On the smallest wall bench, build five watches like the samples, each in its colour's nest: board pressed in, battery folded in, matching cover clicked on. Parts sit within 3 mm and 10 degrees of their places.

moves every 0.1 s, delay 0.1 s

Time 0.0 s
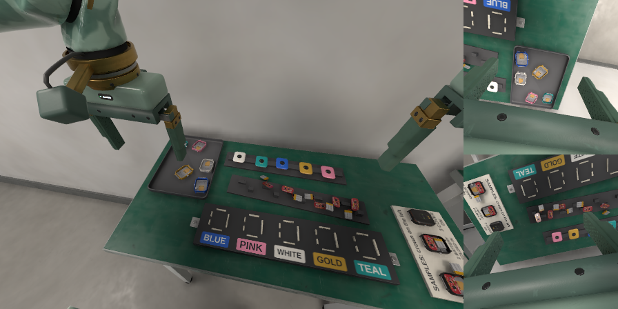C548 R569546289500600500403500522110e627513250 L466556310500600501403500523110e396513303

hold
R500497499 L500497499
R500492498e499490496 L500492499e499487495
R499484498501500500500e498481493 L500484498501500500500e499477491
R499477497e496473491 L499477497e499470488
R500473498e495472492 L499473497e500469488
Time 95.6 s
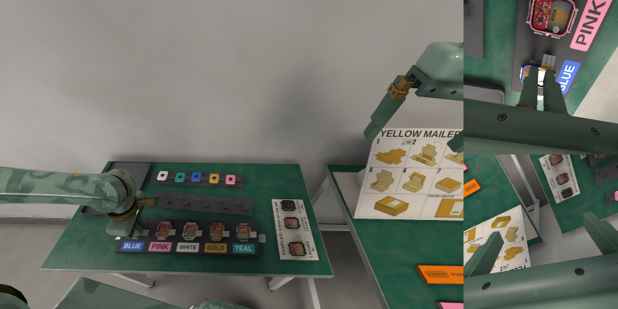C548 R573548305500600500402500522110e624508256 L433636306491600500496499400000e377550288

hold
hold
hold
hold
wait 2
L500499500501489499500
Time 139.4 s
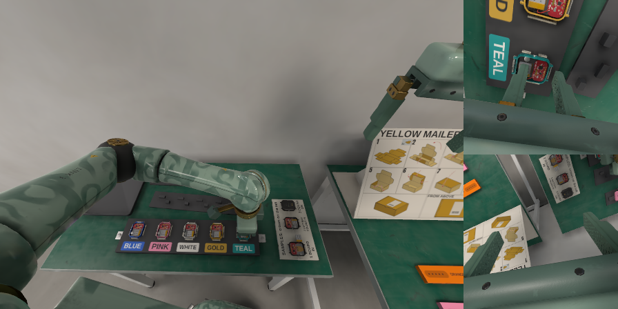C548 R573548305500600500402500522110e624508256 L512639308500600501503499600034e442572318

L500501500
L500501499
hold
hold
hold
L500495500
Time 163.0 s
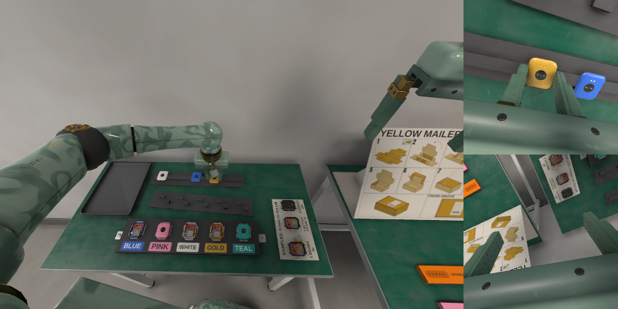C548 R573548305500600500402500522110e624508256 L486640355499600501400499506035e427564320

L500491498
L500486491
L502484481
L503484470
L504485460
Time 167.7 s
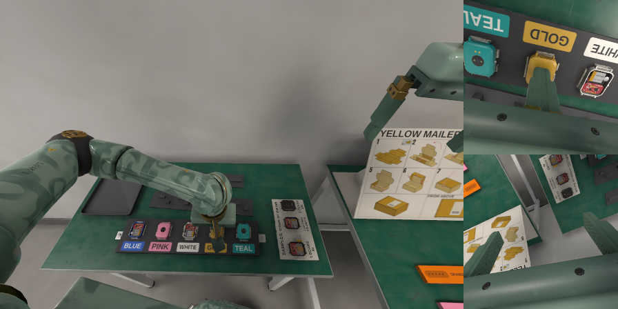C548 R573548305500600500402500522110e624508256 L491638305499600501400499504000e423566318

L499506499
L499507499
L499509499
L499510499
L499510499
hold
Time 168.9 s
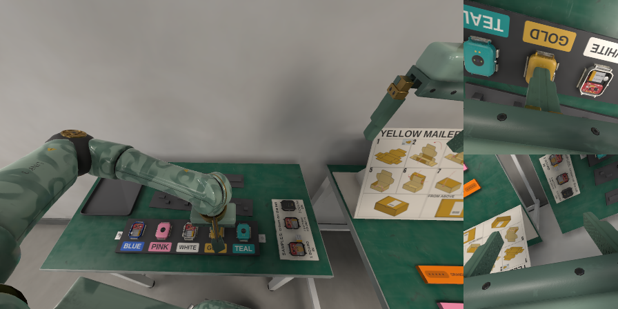C548 R573548305500600500402500522110e624508256 L491637305499600501400499504000e422566318

L492484519500501500540
L486485531500501500540
L482487541500500500540
L478490549500500500517
L476493554
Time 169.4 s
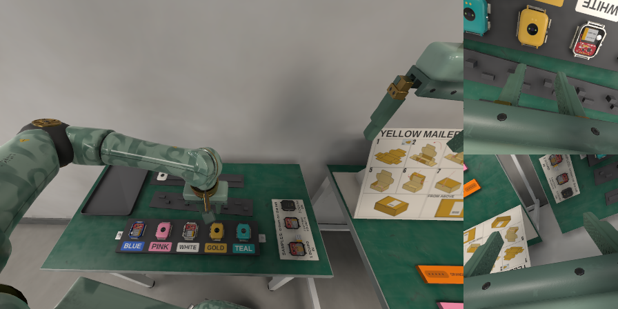C548 R573548305500600500402500522110e624508256 L485629320500600500400500504045e416559318

L476498555
L476503555
L477508551
L479512546
L484515535
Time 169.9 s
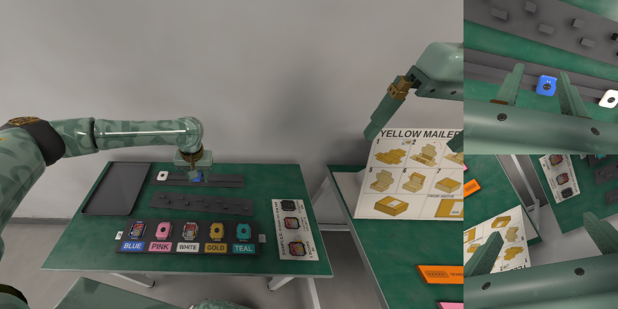C548 R573548305500600500402500522110e624508256 L472630348500600500400500505045e411557316

L489515526
L494510514
hold
hold
hold
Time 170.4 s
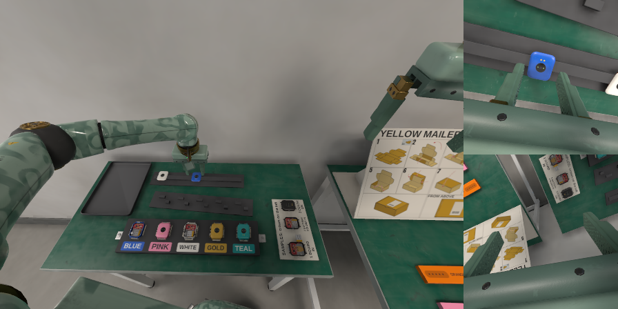C548 R573548305500600500402500522110e624508256 L468635357500600500400500505045e413560317

hold
L500505499500501500500
L500510499
L500512500
L500510500
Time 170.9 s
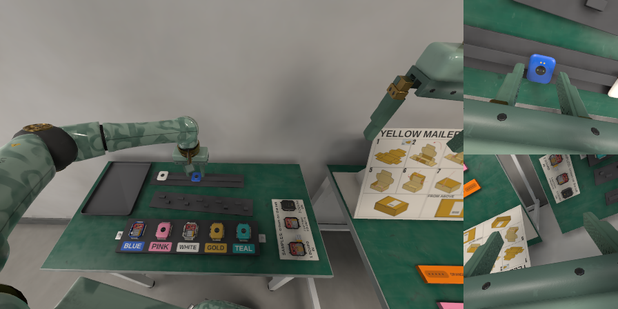C548 R573548305500600500402500522110e624508256 L468638357499600500400499506045e413561316

L500507499
L501505499
hold
L500501500
hold
L500501500500500500487
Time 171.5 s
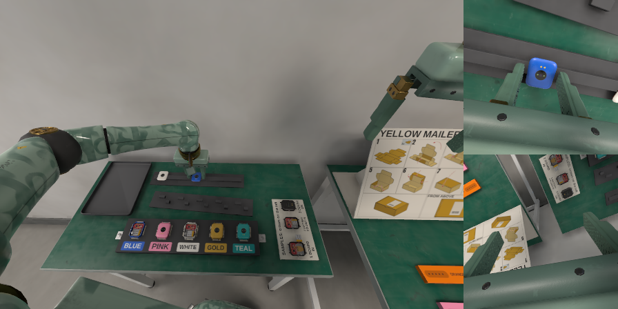C548 R573548305500600500402500522110e624508256 L468641357499600500400499506045e414563316

hold
hold
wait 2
L500501499500501500495
hold
L500501499500500500500
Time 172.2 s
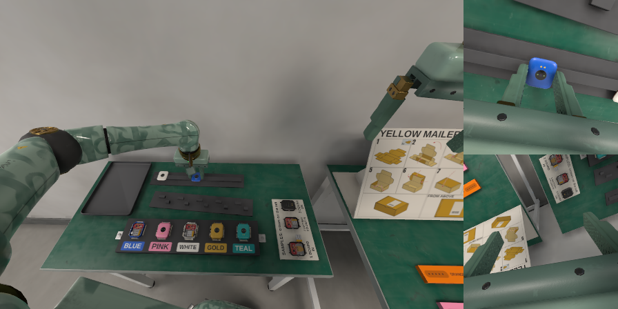C548 R573548305500600500402500522110e624508256 L469641357499600501400499506035e414563316

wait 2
L500496500
L499491498
L495486492
L488484484
L480483475
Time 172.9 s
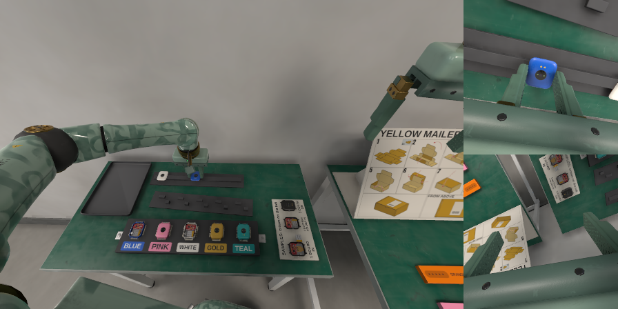C548 R573548305500600500402500522110e624508256 L468638356499600501400499506035e412561316

L474484467
L469486460
L467489457
L466493455
L465496454499499501500
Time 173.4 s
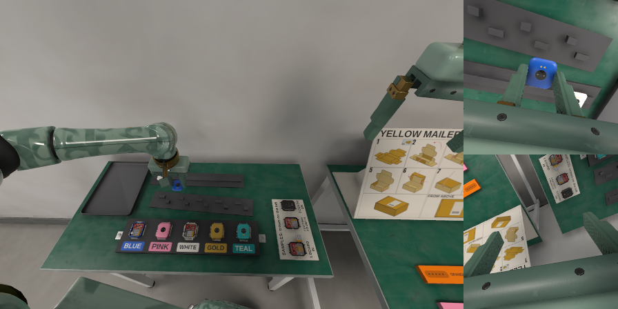C548 R573548305500600500402500522110e624508256 L455630339500600501400499506035e394555306

L465499454
L465502454
L468506457
L472509462
L478511470
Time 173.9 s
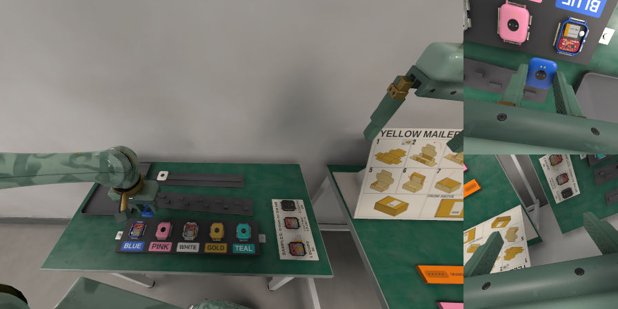C548 R573548305500600500402500522110e624508256 L439630318499600501400499505035e377550287

L484512479
L491508489
hold
hold
hold
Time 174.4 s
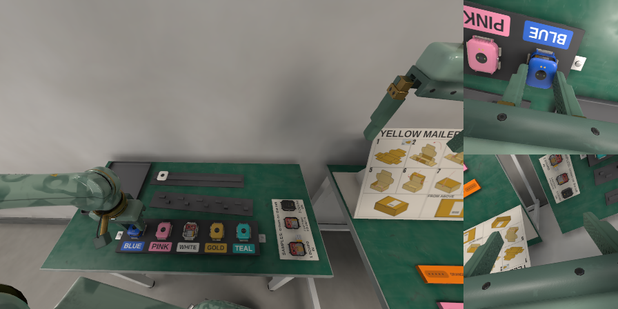C548 R573548305500600500402500522110e624508256 L430635306499600500400499505035e372547279

L500502499500499500500
L499505499
L499507499500499500500
L500506500
L500505500
L500503500
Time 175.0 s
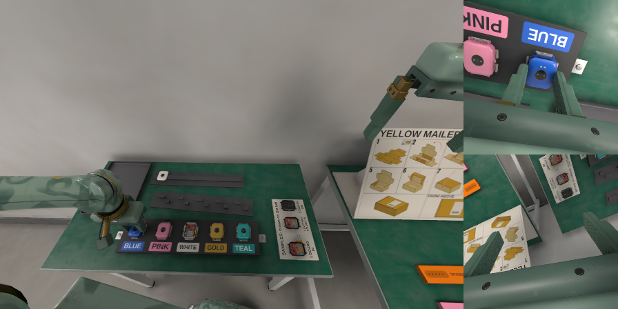C548 R573548305500600500402500522110e624508256 L430637306499600500400499503035e373548280

hold
L500500499500500500510
L500500499500500500507
hold
hold
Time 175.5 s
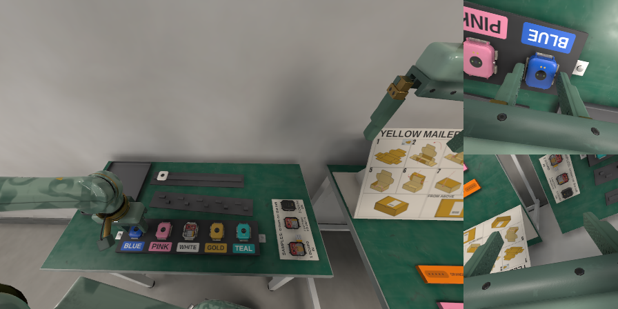C548 R573548305500600500402500522110e624508256 L430638306499600500400499503044e373549280

L500499500
L500496500
L500492500
L500492500
L500495500500500499500
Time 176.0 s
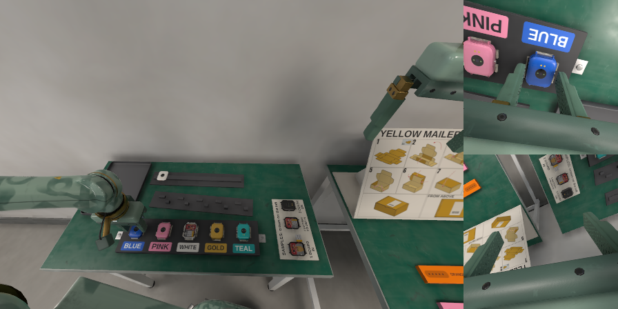C548 R573548305500600500402500522110e624508256 L430637306499600500400499504042e373548280

L500497500
hold
hold
L500500500500500500460
L500500500500500500460
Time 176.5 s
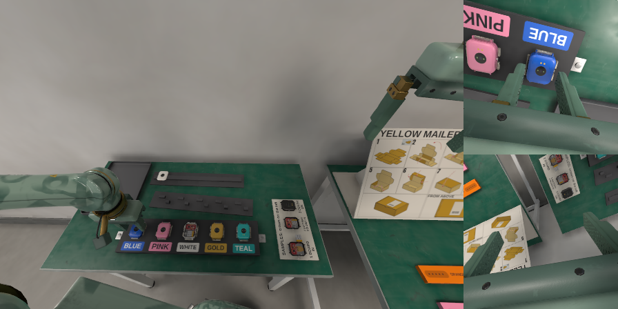C548 R573548305500600500402500522110e624508256 L430635306500600500400500504042e372547279

L500500499500500500476
hold
hold
L500503500
L500506500
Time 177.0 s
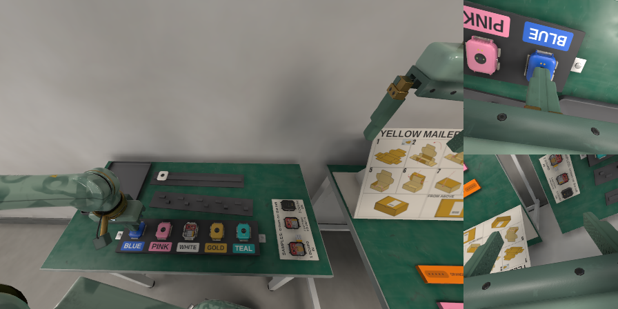C548 R573548305500600500402500522110e624508256 L430636306500600500400500504000e372547279

L500506500
L500504500
L500504499
L500505499
L500506499
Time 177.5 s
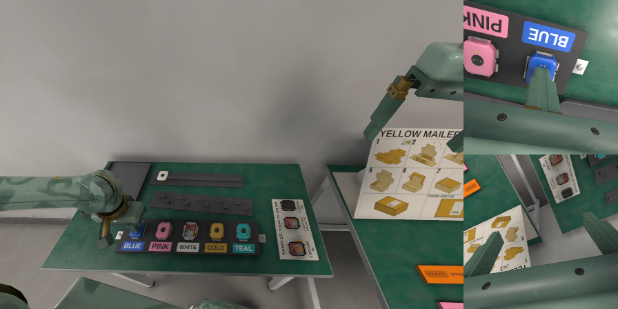C548 R573548305500600500402500522110e624508256 L430638306500600500400500504000e373548280

L500507499
L500508499
L499510499
hold
hold
hold
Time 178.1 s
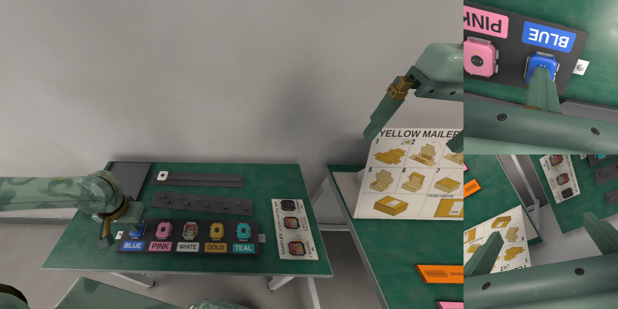C548 R573548305500600500402500522110e624509257 L430638307500600501400500504000e372549280

hold
L499504499
L499499499
L499494499
L500490501
L502486508
L502485519500500500540
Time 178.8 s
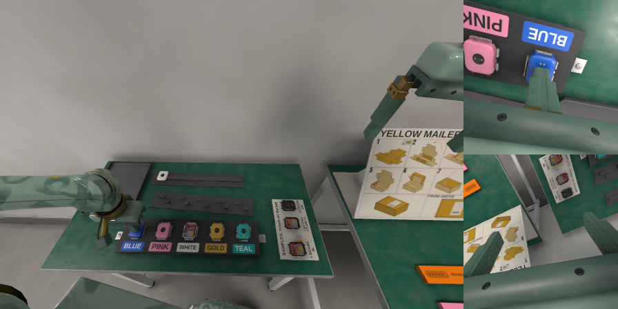C548 R573548305500600500402500522110e624508256 L430636306500600500400500504000e372548279

L503486532500500500540
L504487542500501500540
L505491548500501500514e514503526
L506494553
L506498557
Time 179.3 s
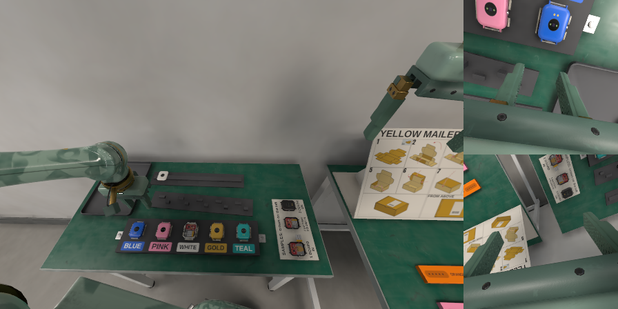C548 R573548305500600500402500522110e624508256 L432629323500600500400500504045e376548286

L506503556501501501500
L506507552
L505511546
L503513535
L503514526
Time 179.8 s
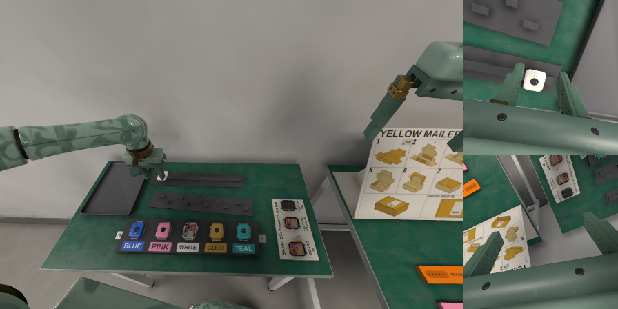C548 R573548305500600500402500522110e624508256 L435631351499600500400499505045e388553302

L501510513
L500504504
hold
hold
L500505499500501499500
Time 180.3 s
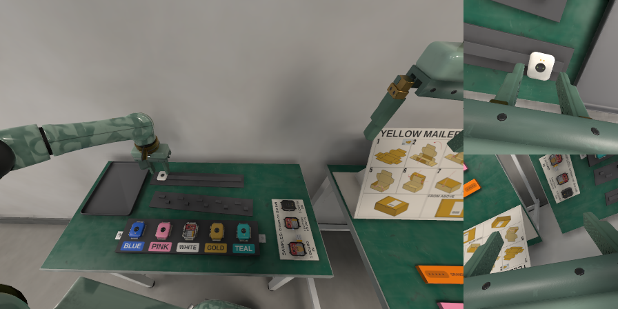C548 R573548305500600500402500522110e624508256 L435635358499600500400499505045e393556306

L500510499
L500512500
L500511500
L500508500
L500505499
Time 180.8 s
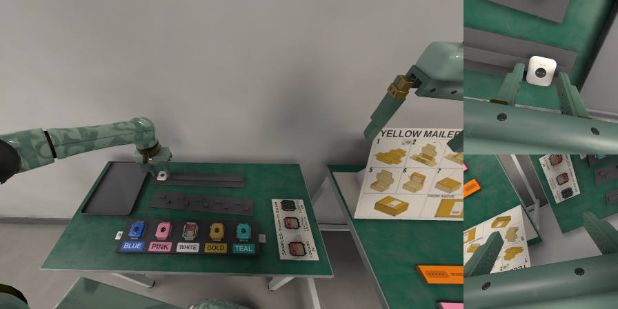C548 R573548305500600500402500522110e624508256 L435639358500600500400500506045e394558306

hold
hold
L500501499500499500487
hold
hold
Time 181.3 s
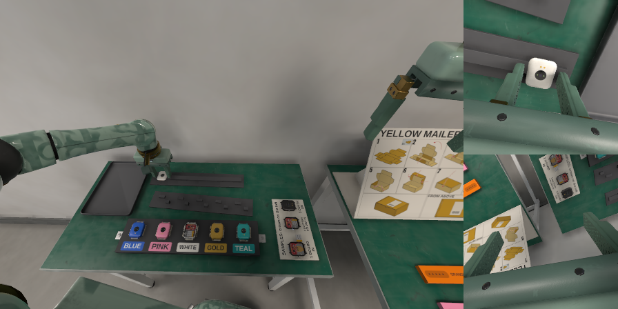C548 R573548305500600500402500522110e624508256 L435640358499600501400499506040e395559306

hold
hold
L501501499500500499495
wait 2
L501496499
L501491498
L505486493500500500500
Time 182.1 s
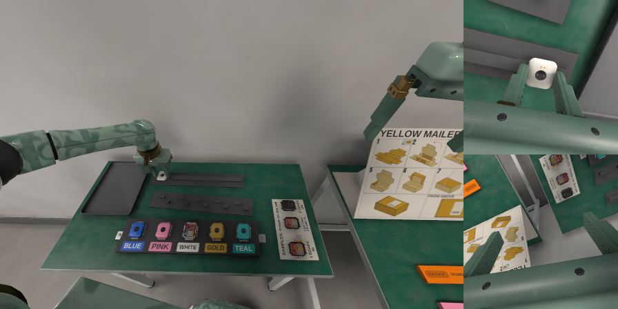C548 R573548305500600500402500522110e624508256 L435640358500600501400500506035e394558306

L510484484
L517483474
L523484465
L528486458
L530488454
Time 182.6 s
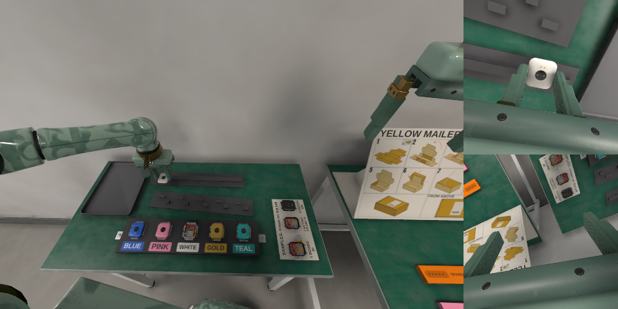C548 R573548305500600500402500522110e624508256 L442633348500600501400500506035e391555303

L531492454
L532496453e506500506
L532500452
L531502453
L529506456
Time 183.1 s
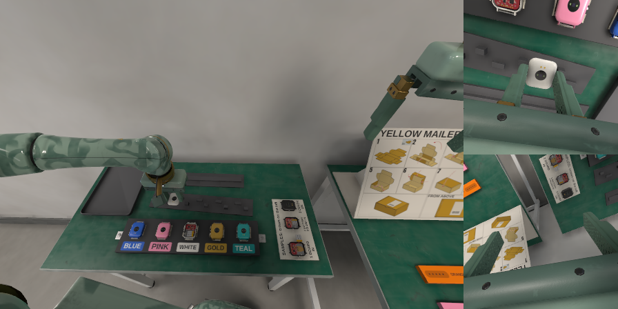C548 R573548305500600500402500522110e624508256 L458629324500600501400500506035e392555304

L525508462
L520511469
L514511478500500500500
L508508487
hold
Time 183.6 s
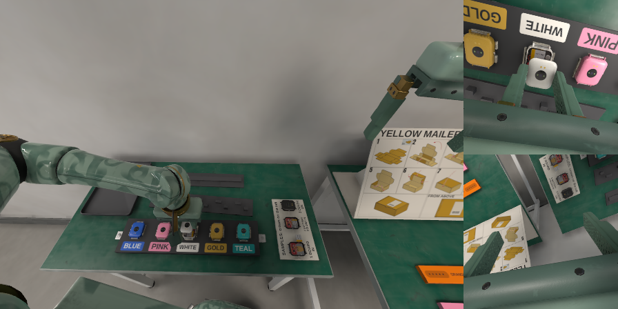C548 R573548305500600500402500522110e624508256 L470634306500600501400499506035e400562309

hold
hold
L500502501500499501500
L500505501
L500507500
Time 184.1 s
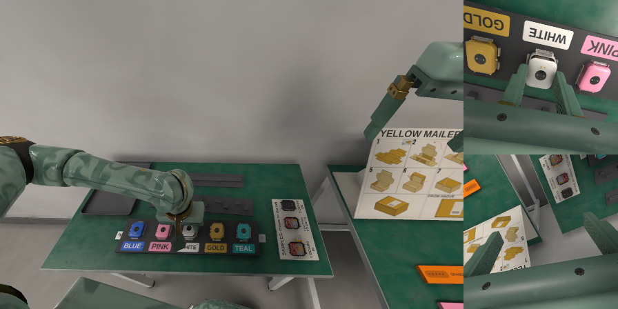C548 R573548305500600500402500522110e624508256 L470635306499600501400499505035e401563309

L500506500
L500504500
L500503500
hold
L500501499499500500510
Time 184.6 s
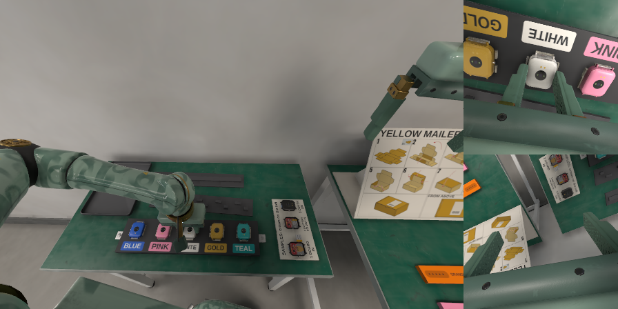C548 R573548305500600500402500522110e624508256 L470638306499600501400499505035e402564309

L500500499499500500507
L500499500500500500500
L500499500
hold
L499496499
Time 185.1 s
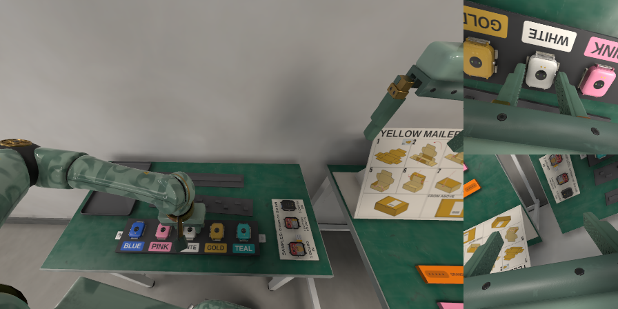C548 R573548305500600500402500522110e624508256 L470638306499600500400499505042e402564309

L499492499
L500492500
L500495500
L500497500500500499500
hold
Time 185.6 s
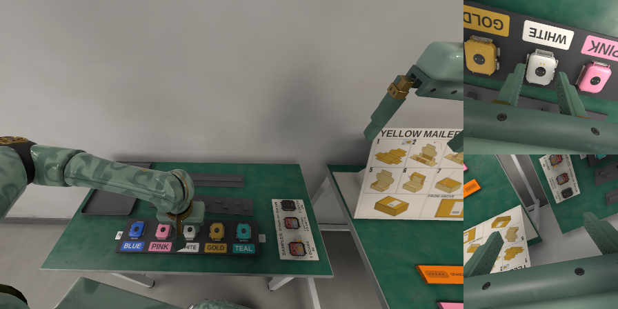C548 R573548305500600500402500522110e624508256 L470636306499600500400499505042e402563309

hold
L500500500500500500460
L500500500500500500460
L500500499500500500463
hold
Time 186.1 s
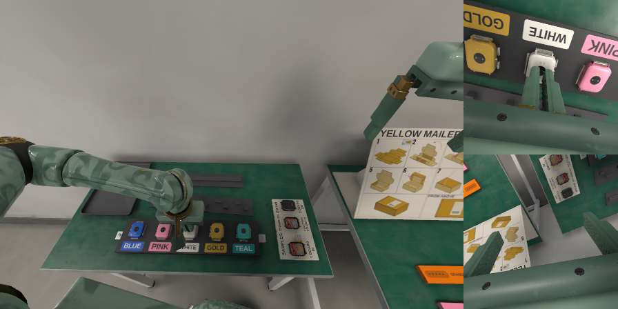C548 R573548305500600500402500522110e624508256 L470635306500600500400500505000e401563309

hold
L500503500
L500506500
L500506500
L500504500
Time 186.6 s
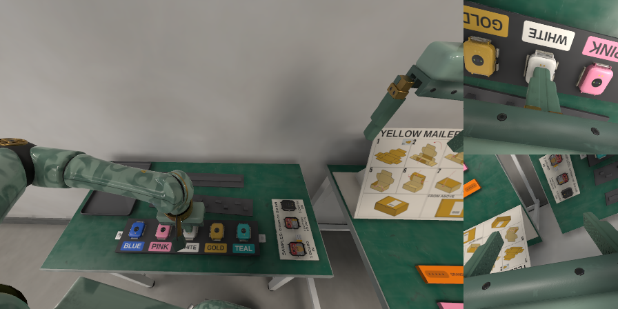C548 R573548305500600500402500522110e624508256 L470637306500600500400500505000e401563309

L500504500
L500505500
L500506500
L500508499
L499509499
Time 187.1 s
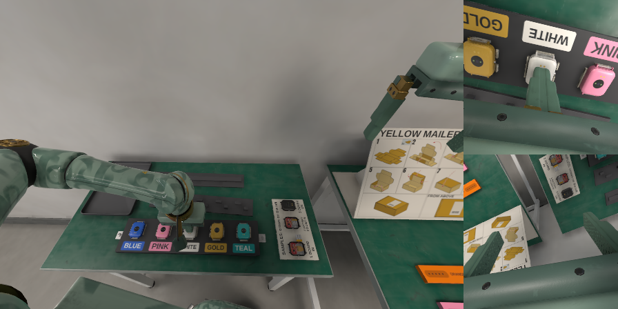C548 R573548305500600500402500522110e624508256 L470638306500600501400500505000e402564309

L499510500
hold
hold
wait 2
L499504500
L499499500
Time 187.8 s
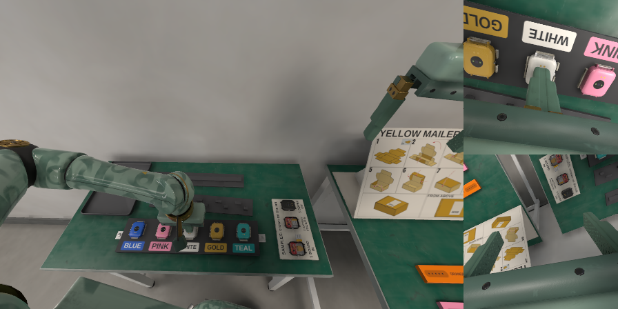C548 R573548305500600500402500522110e624508257 L470638306500600501400500505000e401564309

L499494500
L499489499
L500484497
L501479496500500500540
L500470494500500500540
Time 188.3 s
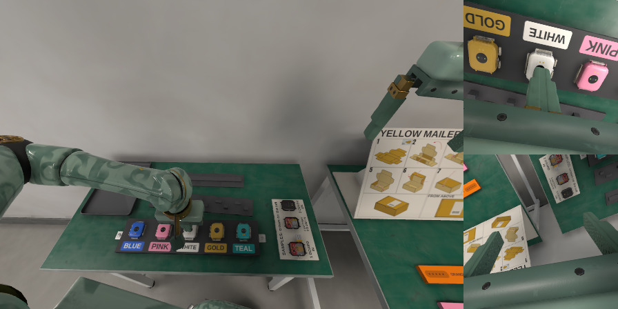C548 R573548305500600500402500522110e624508256 L470633305500600500400500505000e401562309

L500461492500500500540
L499458491500500501540
L499459491499500501540
L500466492499500500540
L500475495499500500530
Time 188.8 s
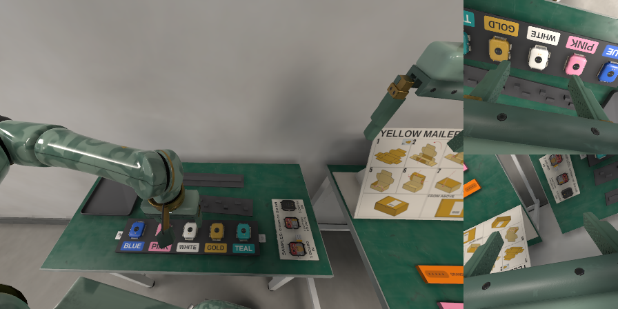C548 R573548305500600500402500522110e624508256 L470613301500600500400499505095e400551312

L500487498
L500496499
hold
hold
hold
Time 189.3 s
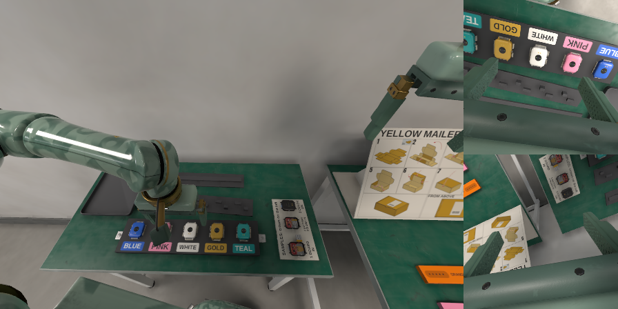C548 R573548305500600500402500522110e624508256 L470609300500600500400500505110e400547313

hold
hold
hold
hold
hold
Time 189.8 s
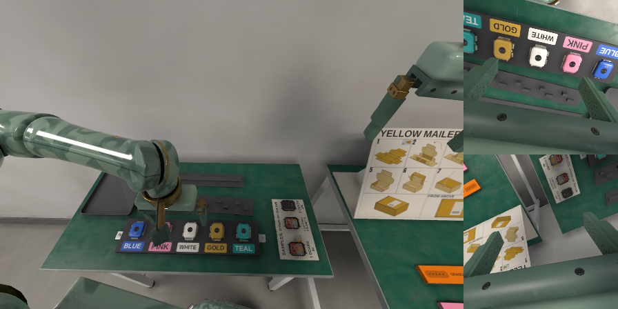C548 R573548305500600500402500522110e624508256 L470609300499600500400499505110e400547313

done
